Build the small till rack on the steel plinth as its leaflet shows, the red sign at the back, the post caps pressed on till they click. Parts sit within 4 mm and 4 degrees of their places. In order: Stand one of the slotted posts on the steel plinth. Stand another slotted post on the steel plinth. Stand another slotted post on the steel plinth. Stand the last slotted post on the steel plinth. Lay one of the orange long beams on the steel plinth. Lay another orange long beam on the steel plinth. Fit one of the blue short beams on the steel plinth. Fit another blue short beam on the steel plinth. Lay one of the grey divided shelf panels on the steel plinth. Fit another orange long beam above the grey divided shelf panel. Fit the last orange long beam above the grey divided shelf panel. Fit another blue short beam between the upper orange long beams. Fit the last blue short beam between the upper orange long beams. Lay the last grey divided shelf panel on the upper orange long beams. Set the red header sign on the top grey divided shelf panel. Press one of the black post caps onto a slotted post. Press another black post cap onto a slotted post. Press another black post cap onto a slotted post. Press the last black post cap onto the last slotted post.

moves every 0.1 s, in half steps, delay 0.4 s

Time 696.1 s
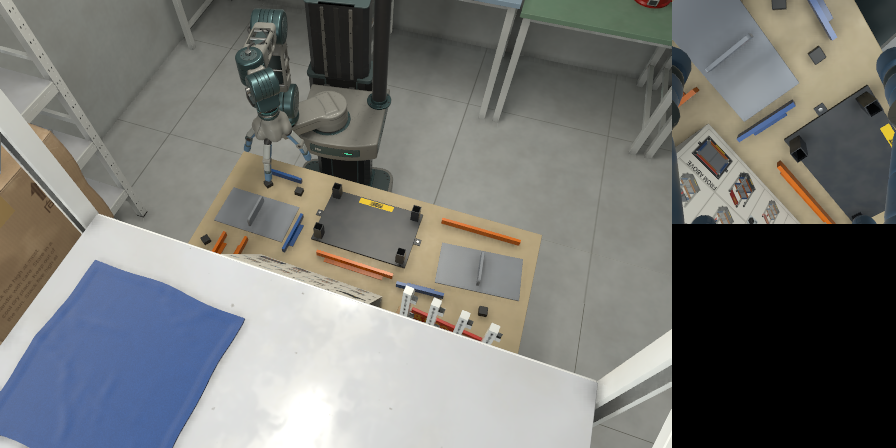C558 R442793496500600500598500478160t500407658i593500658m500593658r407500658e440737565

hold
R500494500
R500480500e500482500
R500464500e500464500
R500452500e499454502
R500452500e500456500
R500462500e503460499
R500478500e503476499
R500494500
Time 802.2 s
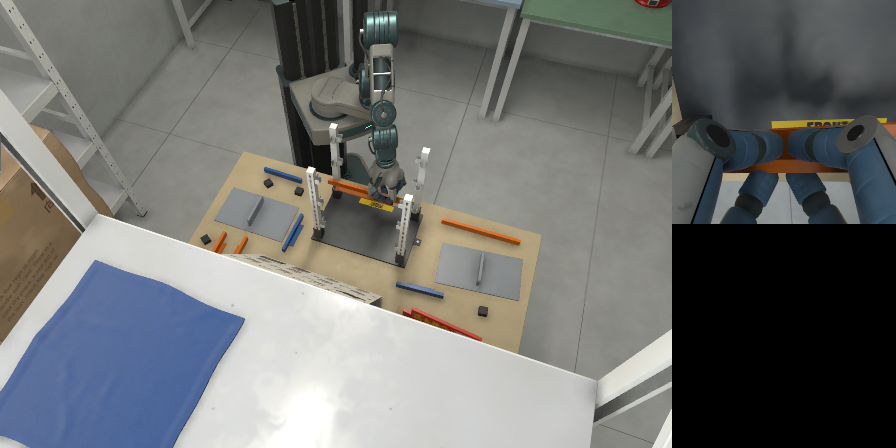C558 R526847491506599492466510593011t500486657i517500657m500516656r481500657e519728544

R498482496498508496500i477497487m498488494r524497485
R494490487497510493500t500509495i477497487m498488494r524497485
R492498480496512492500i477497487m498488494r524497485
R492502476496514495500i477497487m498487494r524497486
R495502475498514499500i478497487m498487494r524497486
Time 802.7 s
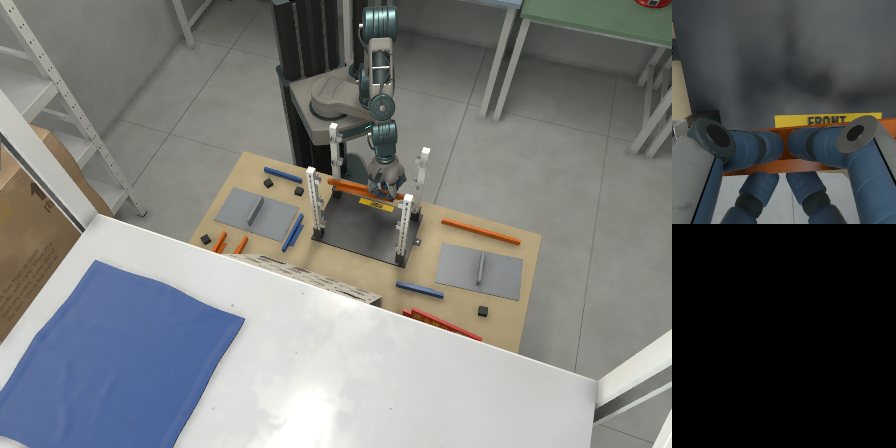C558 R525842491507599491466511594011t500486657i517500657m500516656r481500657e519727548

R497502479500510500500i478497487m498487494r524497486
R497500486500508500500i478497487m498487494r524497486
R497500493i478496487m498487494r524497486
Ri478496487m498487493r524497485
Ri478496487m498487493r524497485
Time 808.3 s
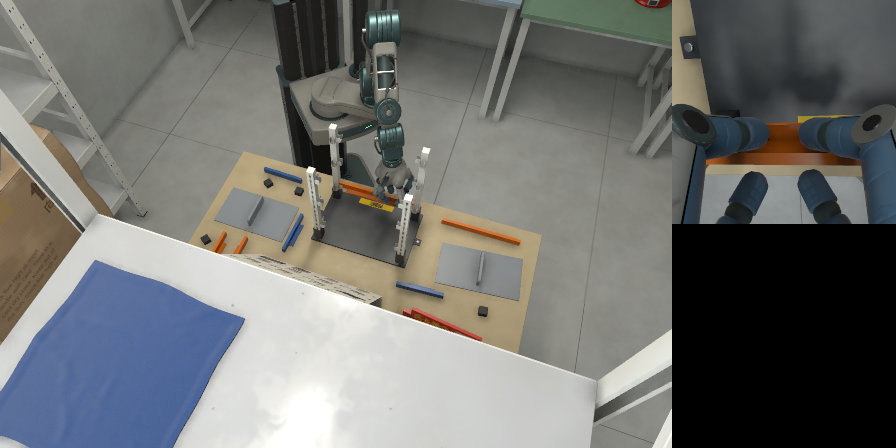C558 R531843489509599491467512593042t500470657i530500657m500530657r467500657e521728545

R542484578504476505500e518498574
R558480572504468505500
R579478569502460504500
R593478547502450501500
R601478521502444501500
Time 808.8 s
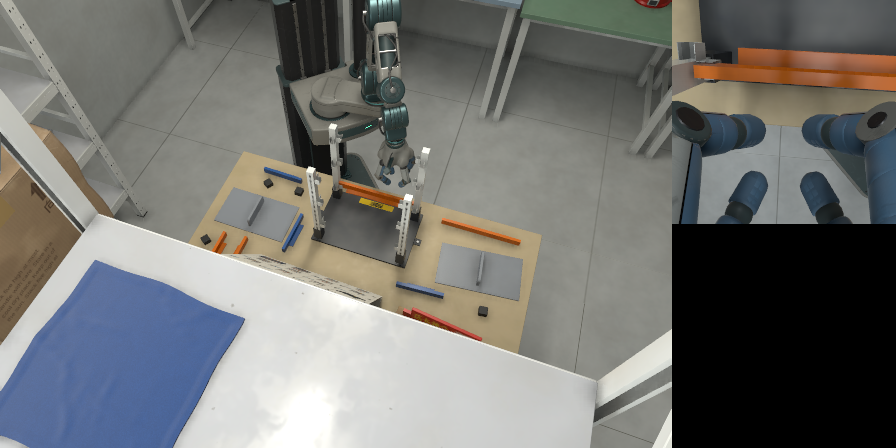C558 R534837505507600494454508588043t500469657i531500657m500531657r469500658e521725561

R606482495502442501500
R605490476502442501500
R596500456502442501500
R590510440500444500500
R580520426500450500500
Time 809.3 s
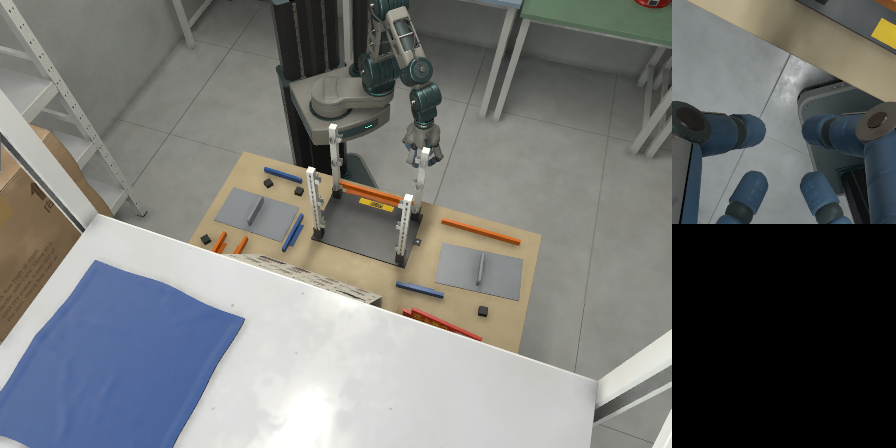C558 R558830517506600498420506560043t500469657i531500657m500531657r469500658e526725572

R571528417499454502500
R561532411497458501500
R554536406498460499500
R548536405498464499500
R545536405496466499500
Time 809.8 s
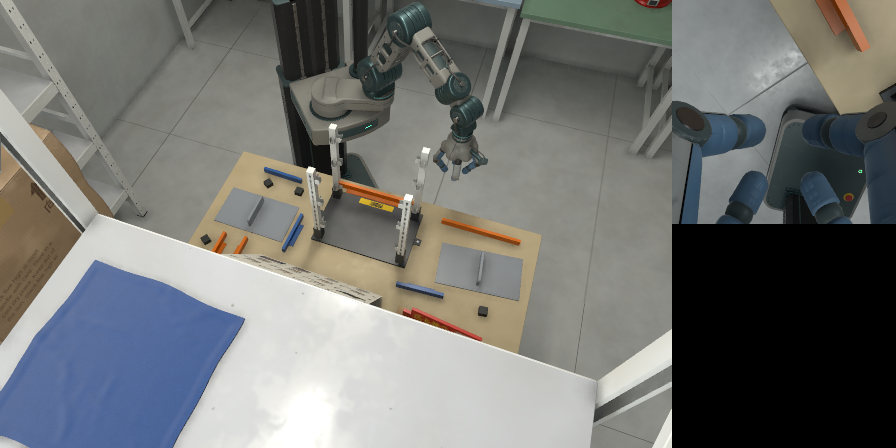C558 R582833503503600502401502513043t500469657i531500657m500531657r469500658e539731553

R539534411496466499500
R534530419497468501500
R523522436498474499500
R515514459497480498500
R506506480497488498500
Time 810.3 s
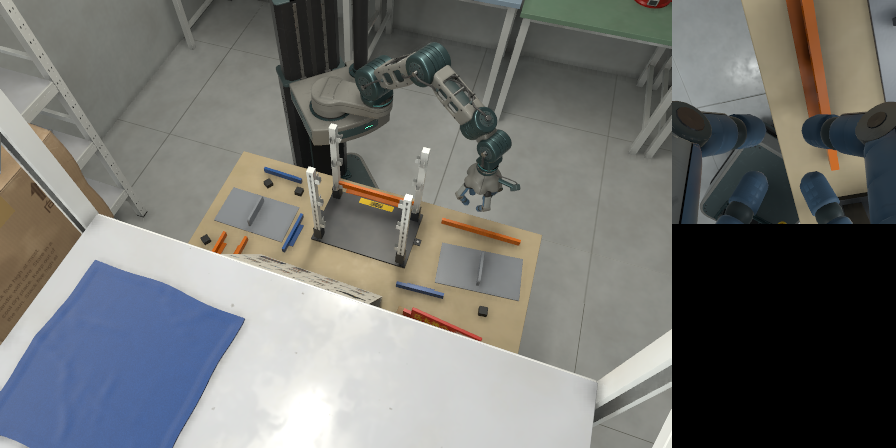C558 R597842479500600501403500477043t500469657i531500657m500531657r469500658e552747530

R501502491
hold
hold
hold
hold
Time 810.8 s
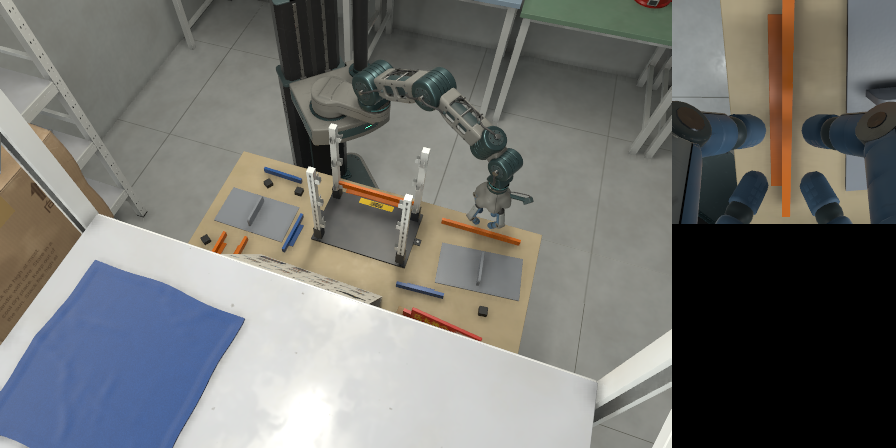C558 R602846468500600500409500459043t500469657i531500657m500531657r469500658e556759519

R498520499
R498542499e509524497
R501558498
R503562499
R498556499
R497542498
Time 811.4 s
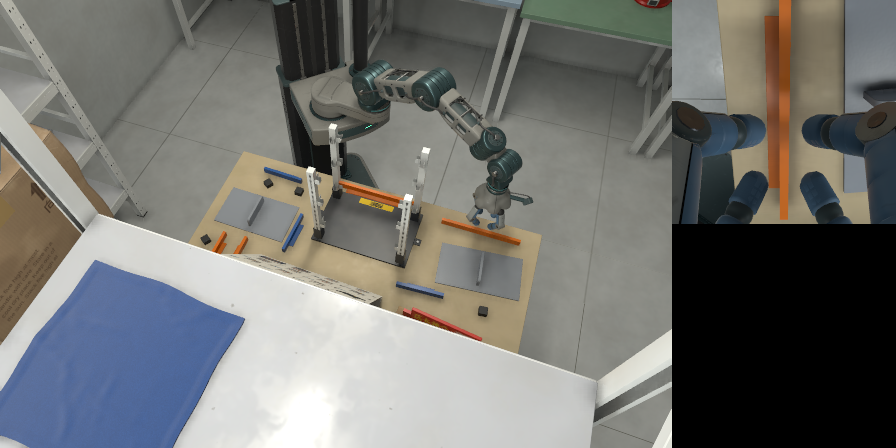C558 R602848467500600500409500459043t500469657i531500657m500531657r469500658e556759518

R500528500
R502520501
R500510500
hold
hold
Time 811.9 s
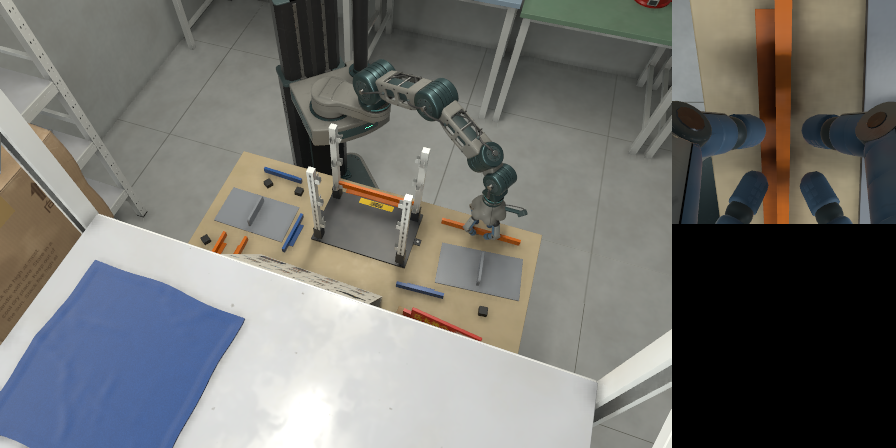C558 R601862467500600500409500459043t500469657i531500657m500531657r469500658e558767516

Rt500504501i496500501m500496501r506500500
hold
Rt500504500i495500500m500496500
Rt500506500i494500500m500495500r506500500
Rt500506500i494500500m500494500r506500500
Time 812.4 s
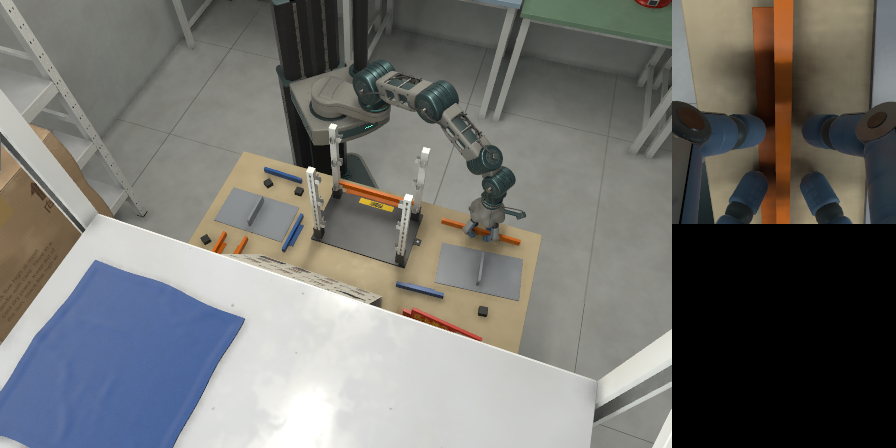C558 R602865467500600500409500459043t500469657i531500657m500531657r470500658e559768516

Rt500505500i494500500
Rt500506500i494500500m500495500r506500500
Rt500506500i494500500m500494500r506500500
Rt500506500i494500500m500494500r506500500
Rt500501499i499500499m500494499r500500499
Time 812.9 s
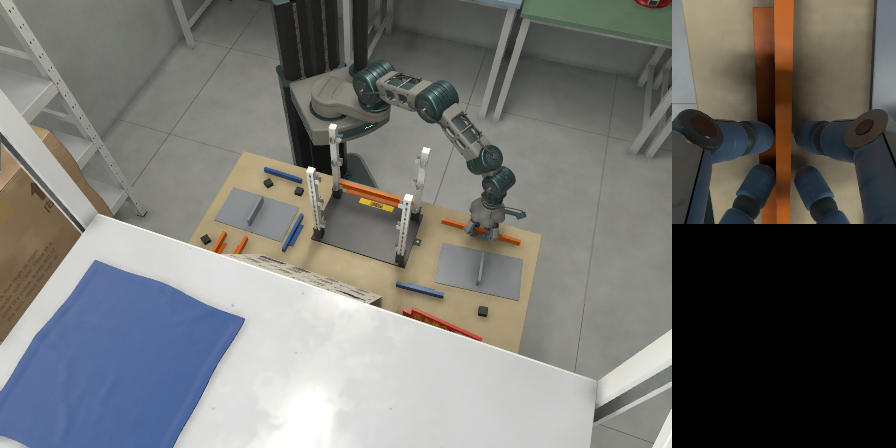C558 R602865467500600500409500459027t500477658i523500658m500524658r479500658e559768516

Rt500504497i493500496m500495497r507500496
Rt500509495i485500492m500487493r515500492
Rt500514493i478500488m500481489r523500488
Rt500514493i478500488m500480489r522500488
hold
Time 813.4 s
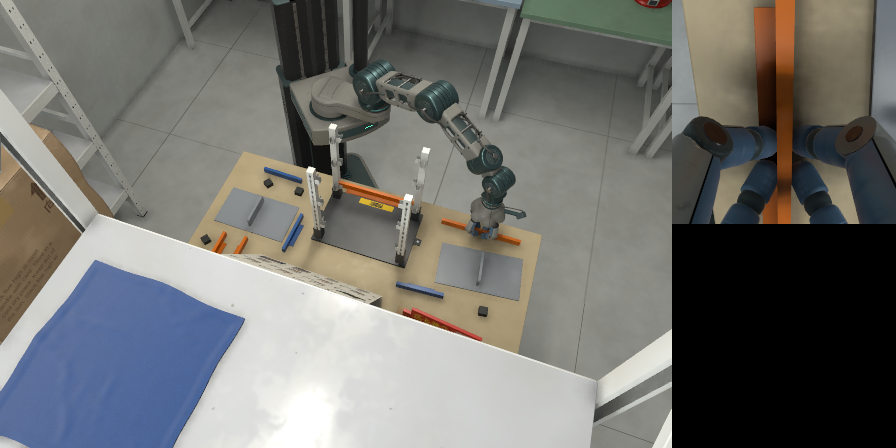C558 R602865467500600500409500459018t500482658i519500659m500519658r482500659e559768516

hold
R500498500
R500490500
R500480500
R499472502
R499470502
R500474500
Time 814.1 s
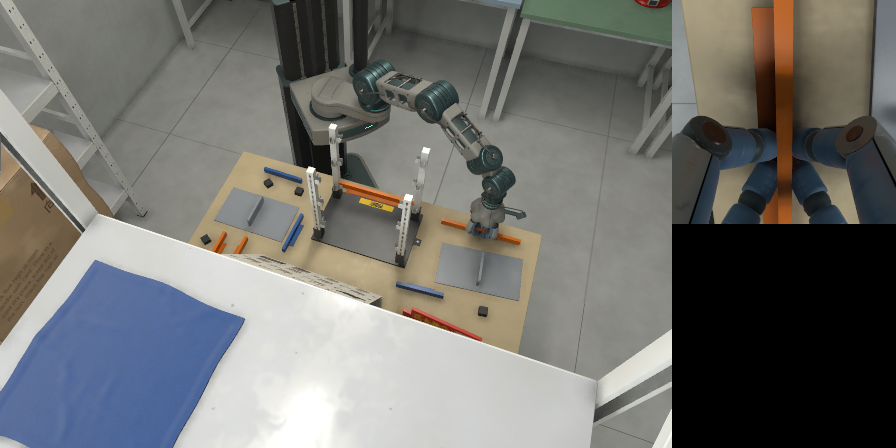C558 R602865467500600500409500459014t500484657i517500657m500517657r484500657e559768516

R500482500
R498490499
R498496499
hold
hold
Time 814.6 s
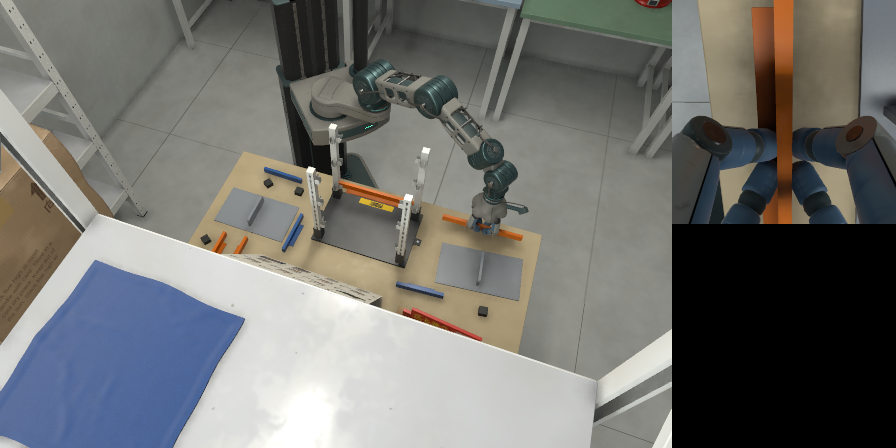C558 R602858467500600500409500459014t500484657i517500657m500517657r484500657e558765517

R479474488502502501500
R454446475
R432424462
R420414462
R409414467m500480488
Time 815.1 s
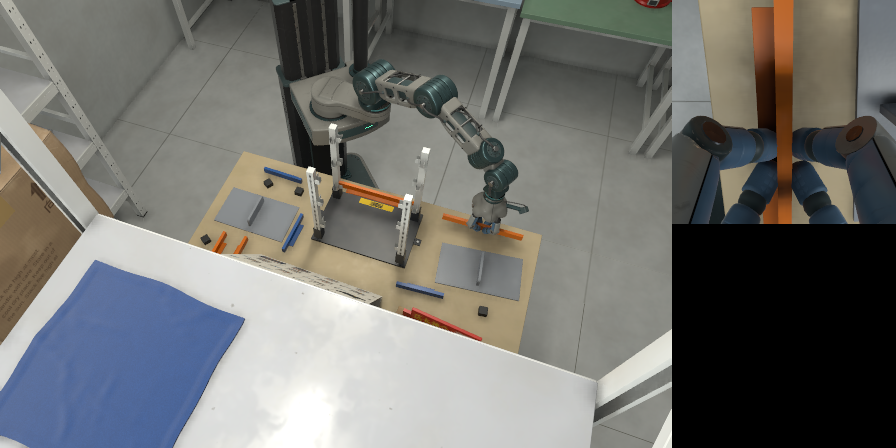C558 R601857467500600500409500459014t500484657i517500657m500517657r484500657e558764517

R402420474
R394430483500502500500
R390442497
R396458508
R407474518
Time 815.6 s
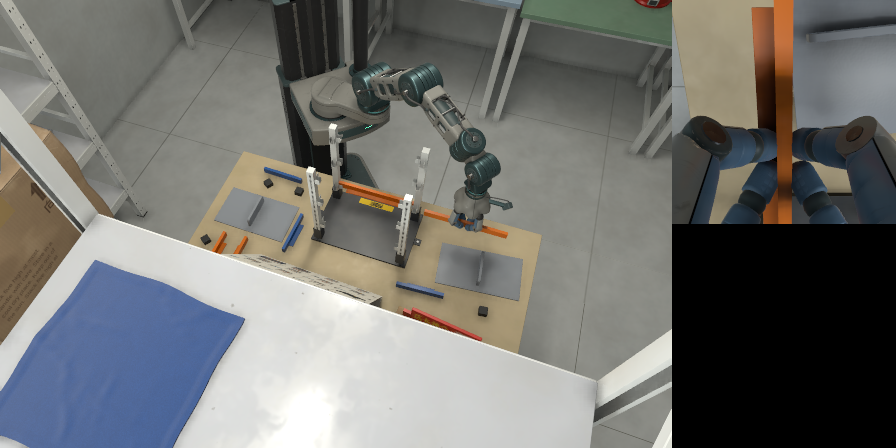C558 R581836458500600500408500460014t500484657i517500657m500517657r484500657e546752516

R419486521e471474533
R427492524e476480532
R435496526e476480530
R436498525501502503500e475480527
R436500525
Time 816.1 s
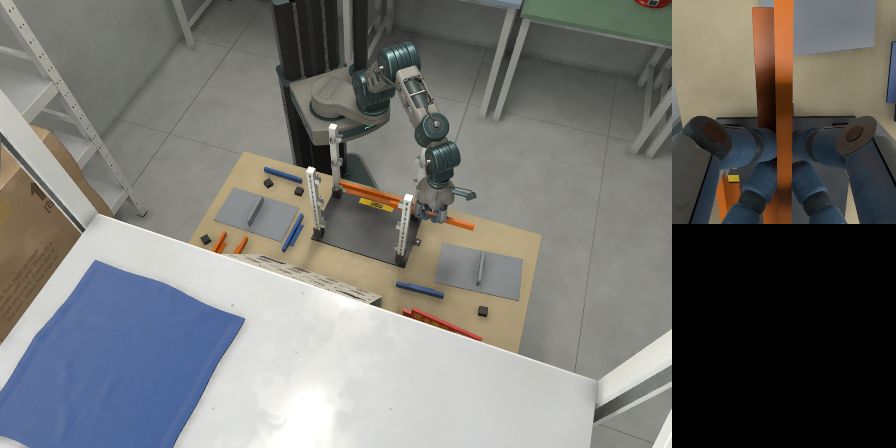C558 R554824459501600500408501461014t500484657i517500657m500517657r484500657e531738522

R435502526502502501500
R430506523502504501500
R423514519
R412532507500504500500
R406548493500504500500
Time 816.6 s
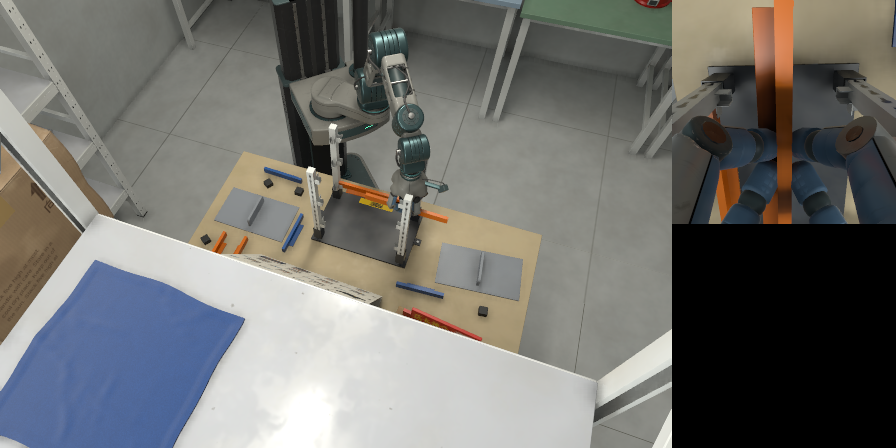C558 R536824465500600500408500461014t500484657i517500657m500517657r484500657e524732531

R412558481502504501500
R427560476502504501500
R451546480499504502500
R471526486
R489508495
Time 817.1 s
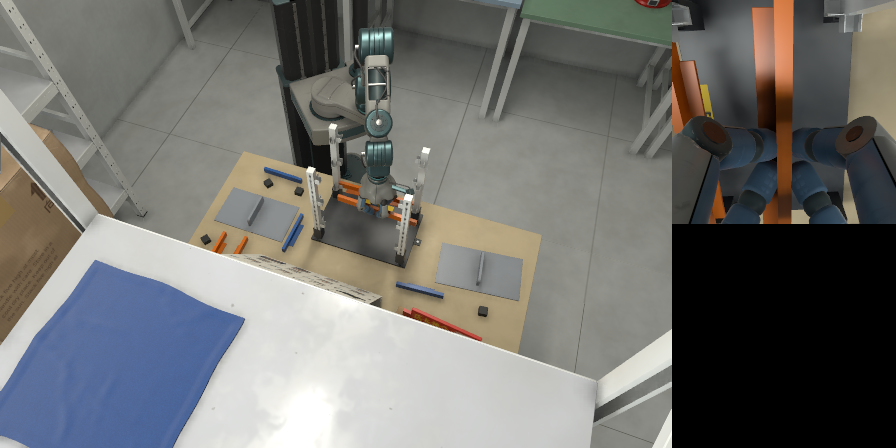C558 R513832467500600500406500465014t500484657i517500657m500517657r484500657e516731531

R498502499
hold
hold
R498500496
R497500491501500498500
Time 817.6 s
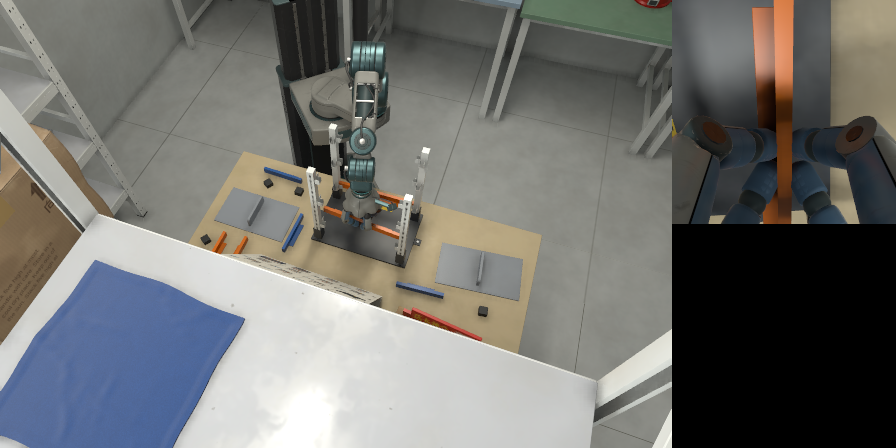C558 R504841463500600500406500467014t500484657i517500657m500517657r484500657e510734522

R494500487
R494500484
R499502487
R504500486
R505498489
R502500489
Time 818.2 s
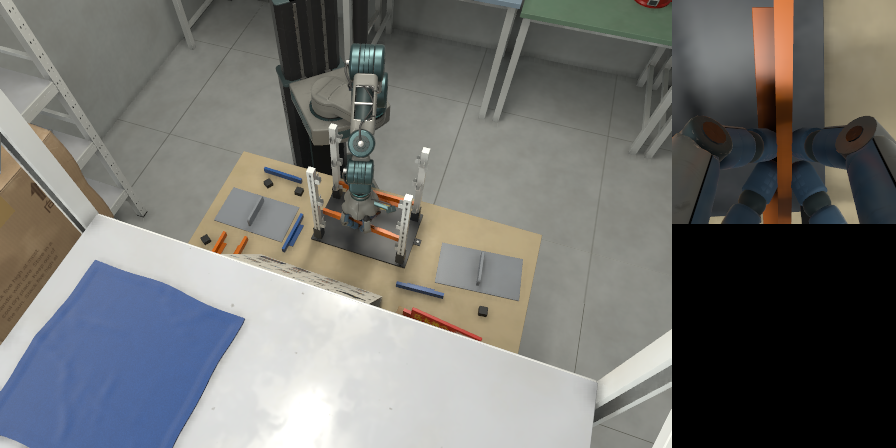C558 R503841461500600500406500467014t500484657i517500657m500517657r484500657e509735520

R498500489498496499500
R496500488498492499500
R495502489500490500500
R494504494500492500500
R497504498500496500500
